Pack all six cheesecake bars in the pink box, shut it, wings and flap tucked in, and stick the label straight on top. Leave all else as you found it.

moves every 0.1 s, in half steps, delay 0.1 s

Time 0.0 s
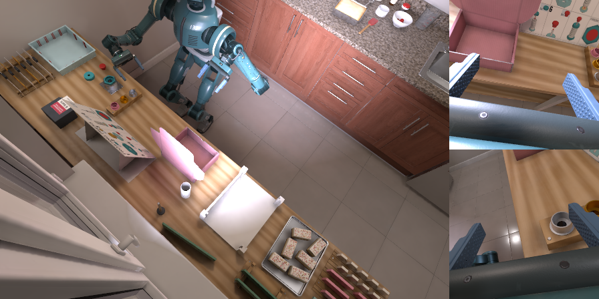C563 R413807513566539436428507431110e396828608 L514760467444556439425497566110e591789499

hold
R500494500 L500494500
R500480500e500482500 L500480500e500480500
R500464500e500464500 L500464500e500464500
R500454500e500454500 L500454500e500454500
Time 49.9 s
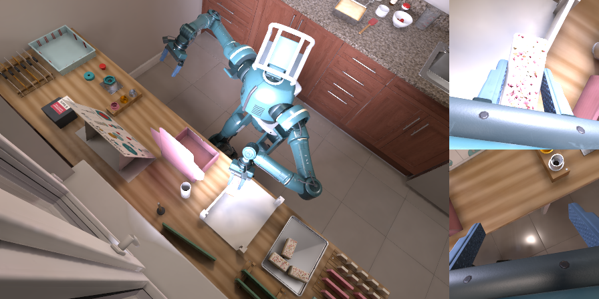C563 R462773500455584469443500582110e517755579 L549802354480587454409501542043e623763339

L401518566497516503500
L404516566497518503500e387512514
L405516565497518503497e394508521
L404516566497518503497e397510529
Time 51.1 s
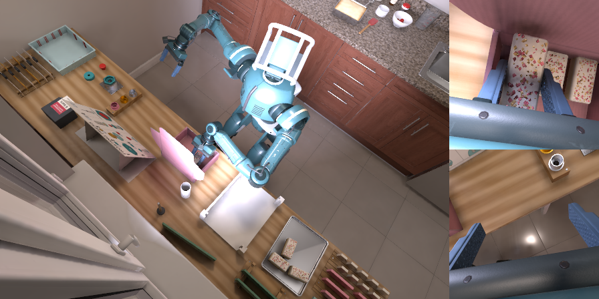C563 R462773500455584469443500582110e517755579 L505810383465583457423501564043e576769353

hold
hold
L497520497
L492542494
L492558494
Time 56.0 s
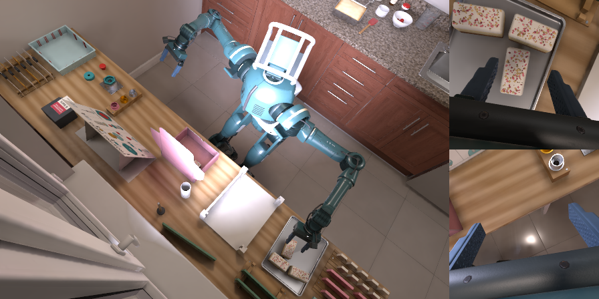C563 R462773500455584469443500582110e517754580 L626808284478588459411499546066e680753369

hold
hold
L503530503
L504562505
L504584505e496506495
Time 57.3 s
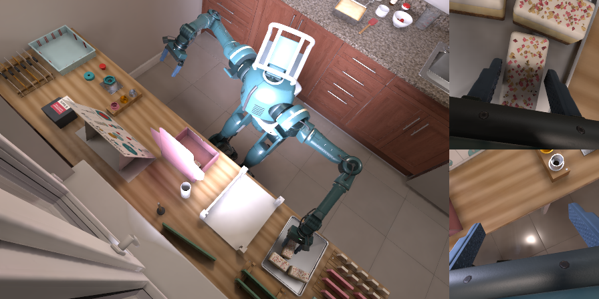C563 R462773500455584469443500582110e517755579 L627831285478588458411500546057e677754366

L500502500500500500497
hold
L500500500500500500497
hold
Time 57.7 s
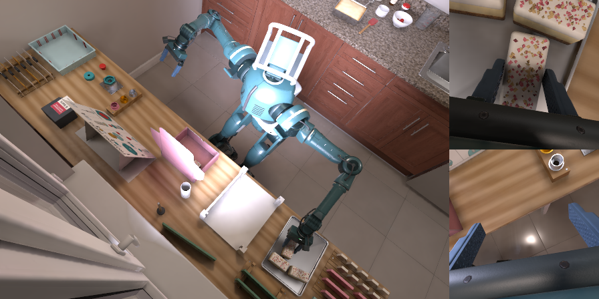C563 R462773500455584469443500582110e517755579 L627831285478588458411500546048e677754366

L500500500500500500497
hold
L500500500500500500497
hold
L500500500500500500497
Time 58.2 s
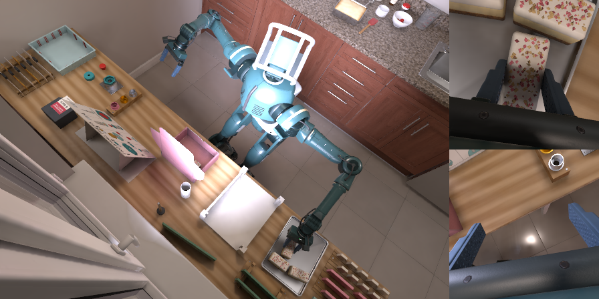C563 R462773500455584469443500582110e517755579 L627831285478588458411500546043e677754366

L500500500500500500497
L500500500500500500497
L500500500500500500497
L500500500500500500497
L500494500500500500497
L500470500500500500497
L498440501500500500497
L495412504500500500497
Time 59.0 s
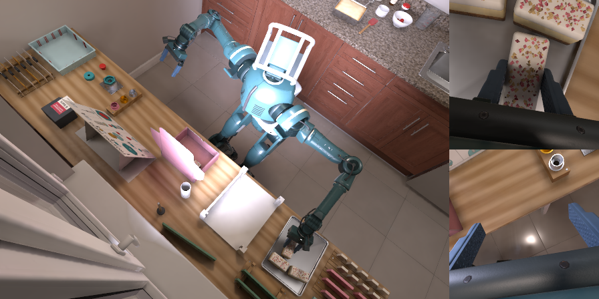C563 R462773500455584469443500582110e517755579 L627827285478588459411500546043e678753367

L487398509500502500497e514496519
L461408526500504500497e509498513
Re500500500 L435432544500506500497e503500503
L418454556499510498497e493500492
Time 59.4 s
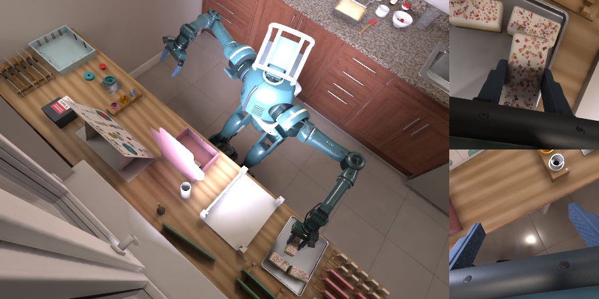C563 R462773500455584469443500582110e517755579 L624810288478588459412500547043e680753370

L411464559500510500497e491500487
L409472563500510500497e486506481
L407468563498510501497
L408472565500510500497
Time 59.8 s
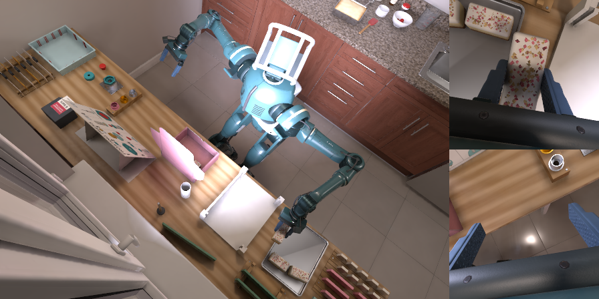C563 R462773500455584469443500582110e517755579 L603801302475588460416500554043e677753366

L407472563501512502497
L408472562501512502497
L411470562500510500497
L409470563500510500497
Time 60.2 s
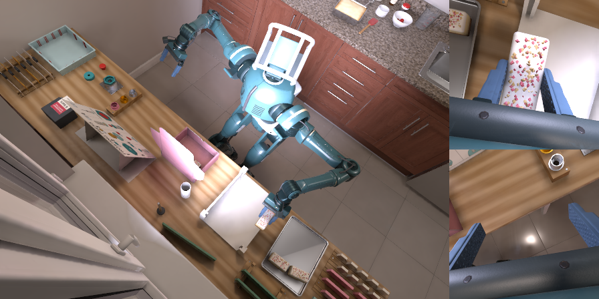C563 R462773500455584469443500582110e517755579 L584795315472588462420500560043e669754357

L407470563500510500497
L410472561500510500500
L408472565501510502497
L410476568501510502497e407504454
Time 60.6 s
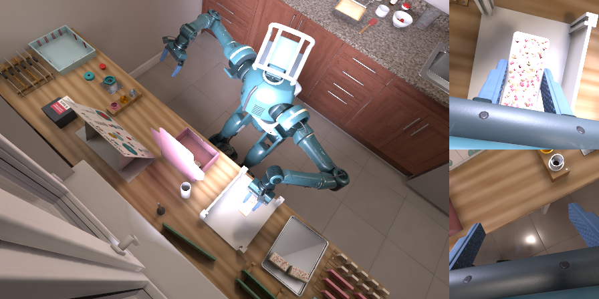C563 R462773500455584469443500582110e517755579 L567789327470588464424501565043e657756349

Re503496500 L412482569500510500500e400498462
L416490574500506500500e396498466
L420498578501504502500e393502474
L424508583e392504483
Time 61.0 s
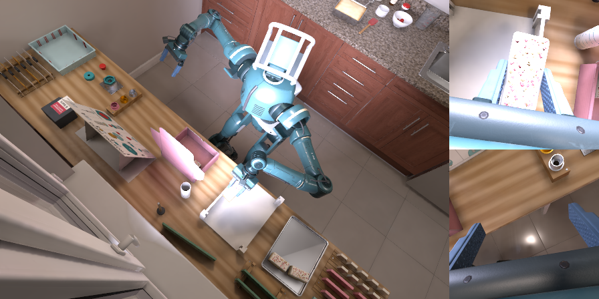C563 R462773500455584469443500582110e517755579 L546785344468588466428500569043e630757340

L429516583e393502493
L433522588e389502501
L439528591500498500500
L442532588
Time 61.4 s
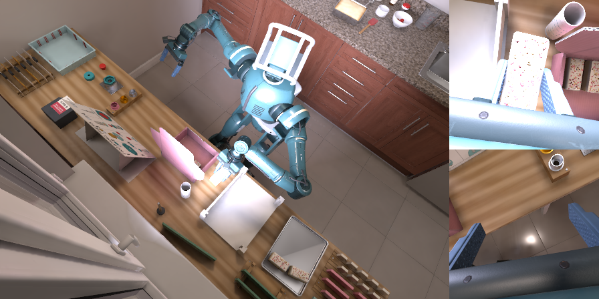C563 R462773500455584469443500582110e517755579 L531789362467588466428500570043e606758340

L442532591503498500500
L442532591503498500500
L440532590501496502500e395508544
L440532592e397490553
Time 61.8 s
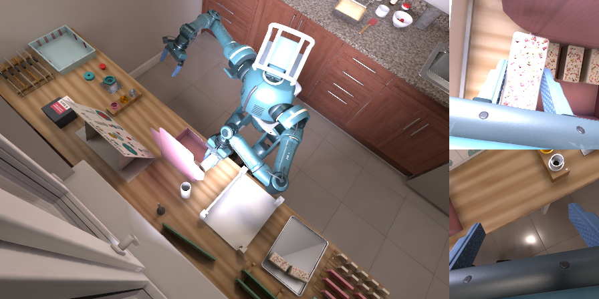C563 R462773500455584469443500582110e517755579 L520795379468589466427500568043e589760345

L442530591500498500500e404488557
L443532590500498500497e409504566
L439534591500496500497e413516574
L440530590501496502497e424516574
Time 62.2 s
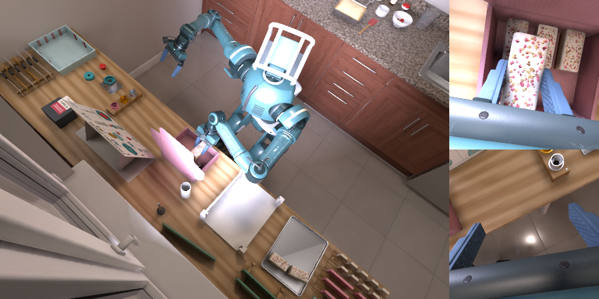C563 R462773500455584469443500582110e517754579 L506803400469588464425501566043e564760361

L443532587503498500497e431516579
L453524571501498502497
L465516552500498500497
L484508527500500500497
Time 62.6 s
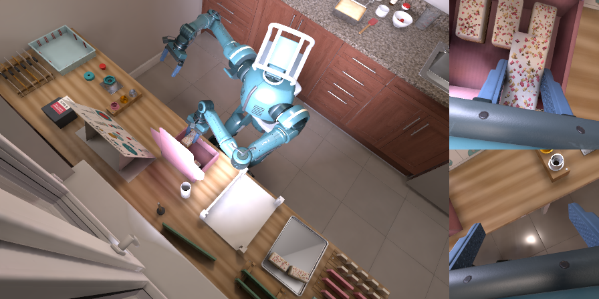C563 R462773500455584469443500582110e517755579 L496809415470588464424500564043e554763373

L495502510501502502497
L500500500501502502497
hold
L500502500
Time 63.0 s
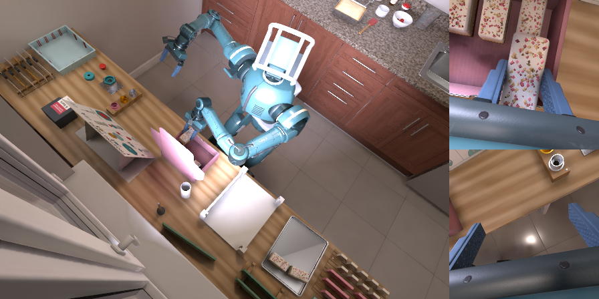C563 R462773500455584469443500582110e517755579 L494810419469588465424500565043e552763376

L500520503
L498540504
L497556505500498500500
L498562504
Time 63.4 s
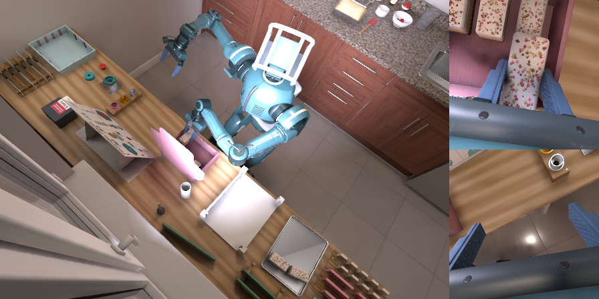C563 R462773500455584469443500582110e517755579 L493815419470588465424500565043e552766377

L500564503
L501558502
L497542497
L495526494500500500510
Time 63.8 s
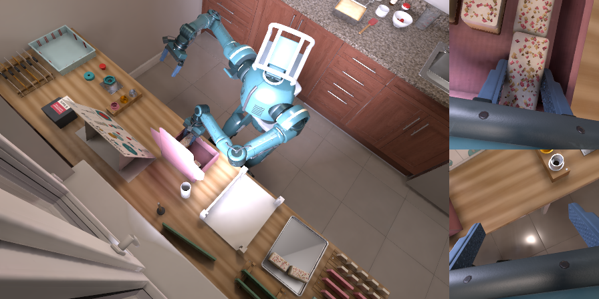C563 R462773500455584469443500582110e517755579 L493828420470588464423500564043e552772379

L496510495500500500509
L499504498
hold
hold
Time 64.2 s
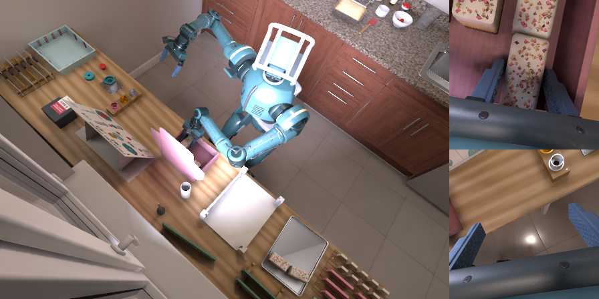C563 R462773500455584469443500582110e517755579 L492831419470588464423500564052e553774379

hold
L501472502
L505442503500500500514
L514418501
L525414492500496500500
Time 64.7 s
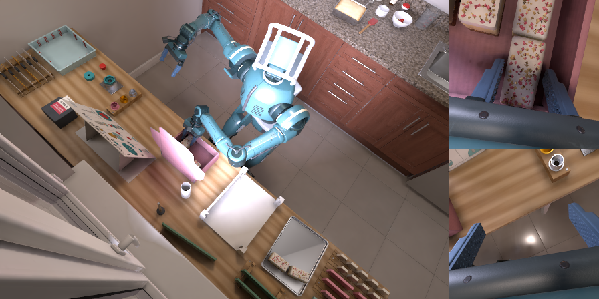C563 R462773500455584469443500582110e517755579 L493825419470588464423500564053e552771378

L540436457500488500500e521464460
L555468423500480500500e541460438
L562488401502476499500e557470426
L562494398502476499500e569480424
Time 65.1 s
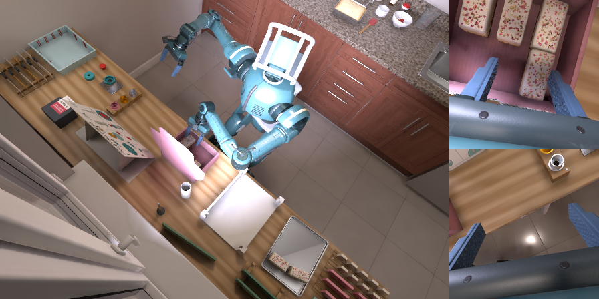C563 R462773500455584469443500582110e517755579 L501812411472588462419499558066e557763369

L564496396502476499500
L563496399502476499500
L562496401502474499500
L562496398502474499500
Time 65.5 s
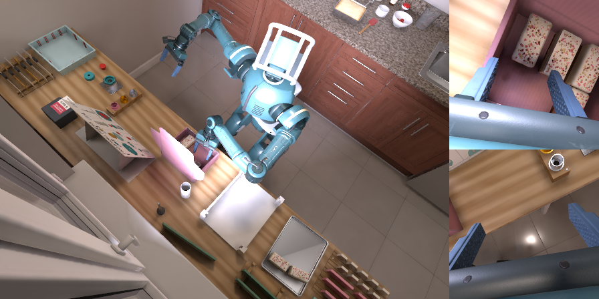C563 R462773500455584469443500582110e517755579 L514811390479589460410498543066e572760354

L562496398502476499500
L562496401502476499500
L562496403499476498500
L563496402499474498500
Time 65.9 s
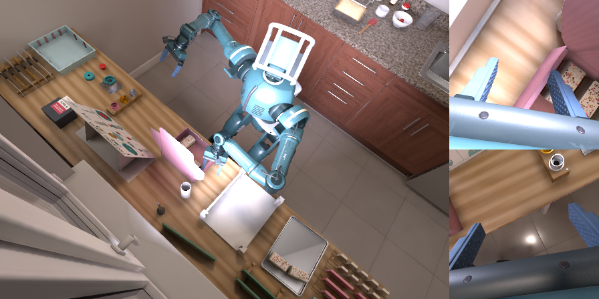C563 R462773500455584469443500582110e517755579 L529810366488590458403498524066e596760342

L566496402500474500500e590492482
L569496405502474499500e592486486
L573496407502472499500
L574496411500470500500
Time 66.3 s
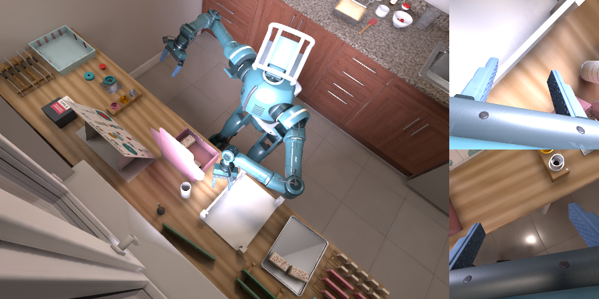C563 R462773500455584469443500582110e517755579 L541809348495590457400498508066e611759339

L577498412500468500500
L578500410502468499500
L580500412502468499500
L581500413500468500500
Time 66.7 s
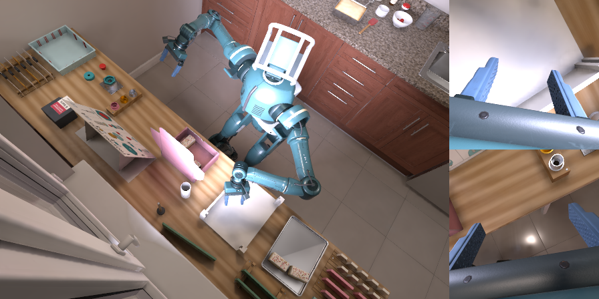C563 R462773500455584469443500582110e517755579 L559809327506591458402498482066e632758340

L579498415500468500500
L579498415502468499500
L578500416503468500500
L579500415500468500500
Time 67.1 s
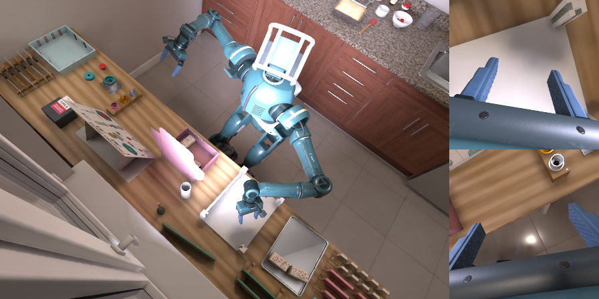C563 R462773500455584469443500582110e517755579 L574808311514591462407499462066e640758342

L579500415500468500500
L578498413500468500500
L578500413500468500500
L578500416500468500500
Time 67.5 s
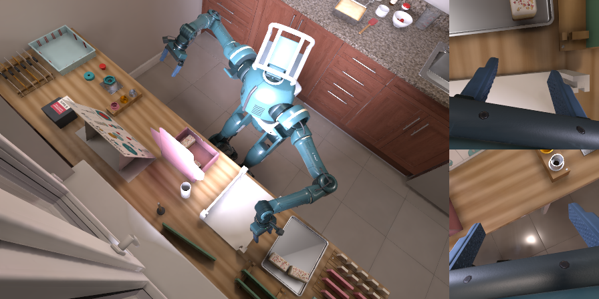C563 R462773500455584469443500582110e517755579 L591808292522592467419499442066e646758344

L578500416502468499500
L575498418502470499500
L560500432500474500500
L544500450500482500500e475494490
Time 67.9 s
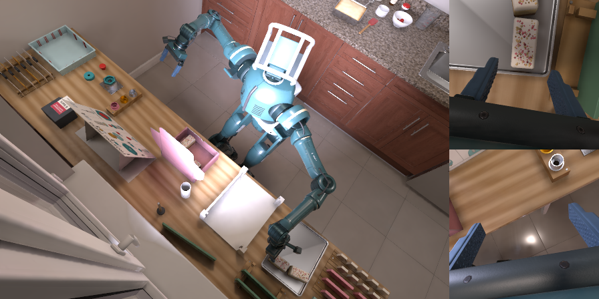C563 R462773500455584469443500582110e517755579 L609808273530592476437500423066e642759342

L522500473499490498500
L505498490
hold
hold
